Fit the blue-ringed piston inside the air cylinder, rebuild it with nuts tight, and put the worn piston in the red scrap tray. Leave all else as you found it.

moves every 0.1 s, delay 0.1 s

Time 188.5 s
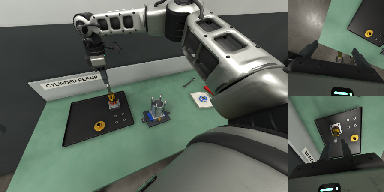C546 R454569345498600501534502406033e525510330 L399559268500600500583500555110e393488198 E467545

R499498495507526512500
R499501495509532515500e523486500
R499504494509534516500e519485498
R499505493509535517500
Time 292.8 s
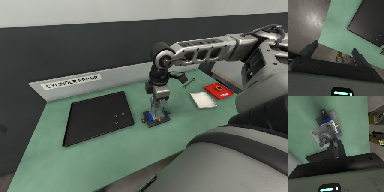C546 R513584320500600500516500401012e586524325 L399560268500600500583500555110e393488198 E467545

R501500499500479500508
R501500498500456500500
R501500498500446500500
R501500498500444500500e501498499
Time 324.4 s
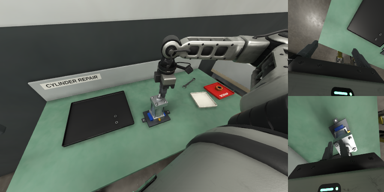C546 R523583335500600500513500401021e593526320 L399559268500600500583500555110e393488198 E467545

hold
hold
R500500500500476500500e499497500
R499500501499453500500
R499500502499444500500
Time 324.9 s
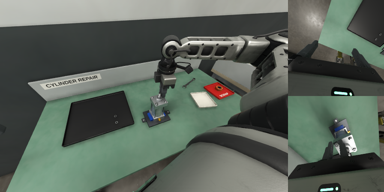C546 R523583335500600500523500403020e593526320 L399559268500600500583500555110e393488198 E467545

R499500502500443500500
R498500501500443500500e499497501
R498500501500444500500
R498500501500444500500
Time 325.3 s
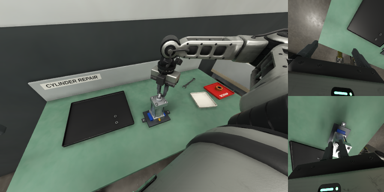C546 R522583336500600500588500452020e592526321 L399559268500600500583500555110e393488198 E467545

R498500500500443500500
R498500500500443500500
R498500499500447500500
R498500499500467500500
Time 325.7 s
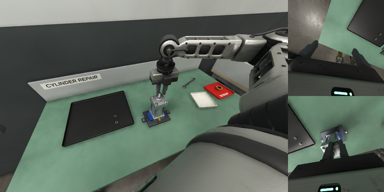C546 R521583336500600500594500533020e592526321 L399559268500600500583500555110e393488198 E467545

R499500500500492500480
R501500501500522500500e501496499
R502500501500544500500
R502500500500554500500
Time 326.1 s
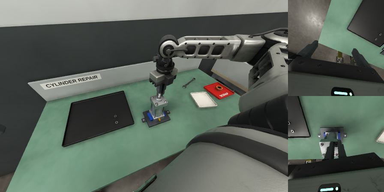C546 R521583336500600500584500554013e591525321 L399559268500600500583500555110e393488198 E467545

R502500500500556500500
R502500499500557500500
R502500499500557500500
R502500499500556500500e502498498
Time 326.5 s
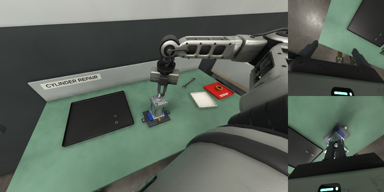C546 R522583336500600500595500468012e592526321 L399559268500600500583500555110e393488198 E467545

R502500498500556500500
R501500498500557500500
R501500498500553500500
R500500498500533500500
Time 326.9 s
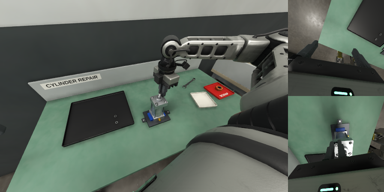C546 R523583336500600500549500413012e593526320 L399559268500600500583500555110e393488198 E467545

R500500499500508500510
R500500501500479500508
R499500502500456500500e498497501
R499500502500446500500
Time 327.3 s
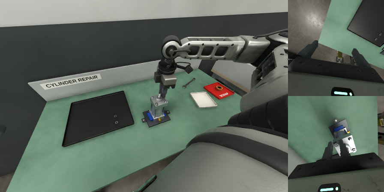C546 R523583335500600500525500403021e593526320 L399559268500600500583500555110e393488198 E467545

R499500502500444500500
R499501501500443500500
R498500501500443500500
R497500501500444500500e497497502
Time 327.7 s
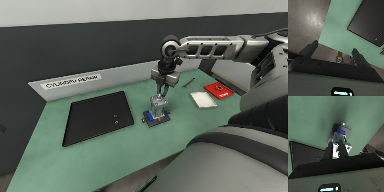C546 R522584336500600500588500452020e593526320 L399559268500600500583500555110e393488198 E467545

R497500501500444500500
R498500500500443500500
R498500499500447500500
R499500499500467500500
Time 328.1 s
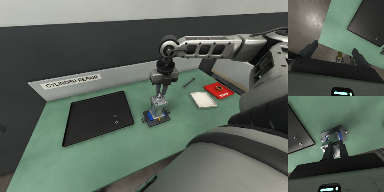C546 R521583336500600500594500533020e592526321 L399559268500600500583500555110e393488198 E467545

R500500500500492500480
R501500500500521500500
R502500501500544500500
R502500501500555500500e503497498
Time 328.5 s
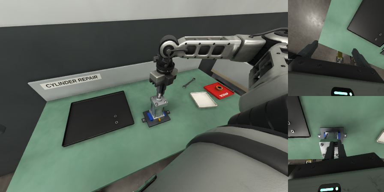C546 R521583336500600500584500554013e592526321 L399559268500600500583500555110e393488198 E467545

R502500500500557500500
R502500500500556500500
R502500499500556500500
R502500499500557500500
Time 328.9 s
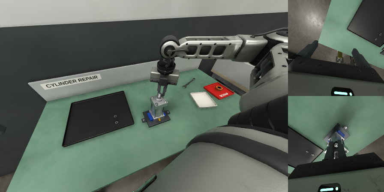C546 R522584336500600500598500478012e592526321 L399559268500600500583500555110e393488198 E467545

R502500498500557500500
R501500498500556500500e503498498
R501500498500552500500
R501500499500533500500
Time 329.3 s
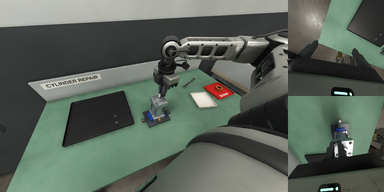C546 R523584335500600500540500408012e593526320 L399559268500600500583500555110e393488198 E467545

R500500499500509500510
R500500501500479500508
R500500502500456500500
R499500502500445500500
